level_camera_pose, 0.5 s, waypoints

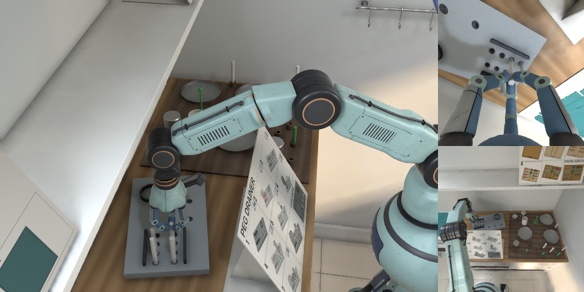R -140 1016 923, 0 100 1, -3 1 -100, 6, tips 0 -11 146, 9 6 146, -10 5 145. Base. Camera 1148, -1 64 77, 100 2 0
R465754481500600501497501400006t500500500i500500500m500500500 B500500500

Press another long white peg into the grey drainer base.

R465756481500600501497501400000t500514492i482489487m518491488
